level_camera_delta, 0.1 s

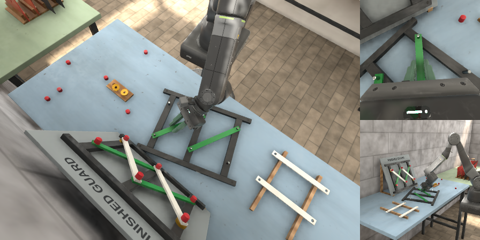R 15 689 274, -60 76 -27, -41 0 91, 18. Camera 1564, 5 91 40, 100 -5 0

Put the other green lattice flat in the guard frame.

R500500500500500500514
